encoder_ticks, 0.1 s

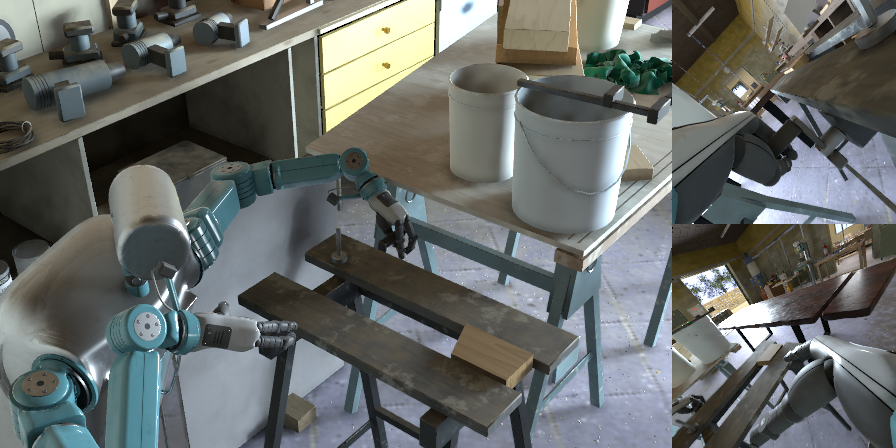R joints 109 39 -29 137 -97 86 -57, 471 -46 1009, -4 90 -43, 99 -3 -15, 96, tips 15 -12 123, 21 106 124, 4 106 125. L joints 141 106 -105 85 126 -61 -58, 516 579 753, 28 -12 -95, -84 45 -30, 0, tips 13 -48 119, 24 -55 127, 2 -51 125. Torso joints 17. Camera 1028 -1085 1899, -32 79 -52, 94 35 -4
3293,2495,1719,3607,942,3023,1395,96,15,-12,123,21,106,124,4,106,125,3647,3256,850,3015,3480,1350,1386,0,13,-48,119,24,-55,127,2,-51,125,17

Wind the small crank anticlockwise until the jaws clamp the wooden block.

3294,2495,1719,3608,943,3023,1396,96,15,-12,123,21,106,124,4,106,125,3648,3258,850,3014,3483,1348,1383,0,11,-42,120,25,-59,127,2,-57,126,17
